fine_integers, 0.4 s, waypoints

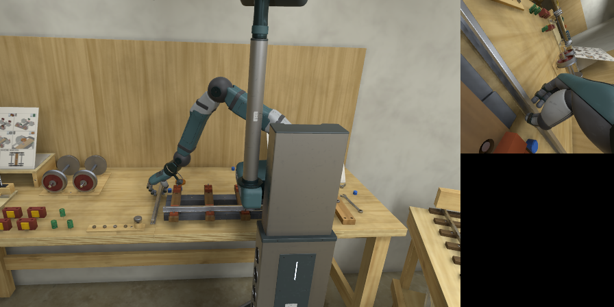R 309 538 24, 34 0 -94, 0 100 0, 23, tips 15 28 124, 21 66 125, 4 66 125. Base. Camera -1087 351 781, 92 -9 -37, -9 -100 4
30903,53816,2412,-14,27901,41,2338,1536,2762,12399,2098,6599,12506,431,6601,12529,0,0,0

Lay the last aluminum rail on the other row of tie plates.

30907,53819,2467,-22,27907,63,1397,1536,3162,12399,2098,6199,12506,432,6005,12538,1,0,0
